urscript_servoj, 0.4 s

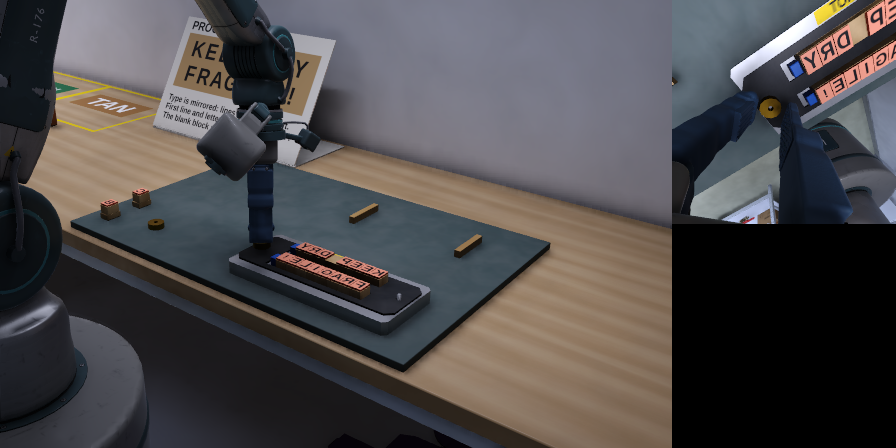R joints -5 19 122 -9 49 -123, 427 6 63, -16 -14 -98, -69 -69 21, 30. Torso joints 125. Base. Camera -260 -699 523, 70 58 -41, 64 -77 1
servoj([-0.0933, 0.3287, 2.1294, -0.1641, 0.8627, -2.1417])
rq_move(169)
set_torso([0.125])
set_base([0.000, 0.000, 0.0000])

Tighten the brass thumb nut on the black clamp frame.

servoj([-0.1278, 0.2965, 2.1970, -0.3043, 0.7341, -2.6485])
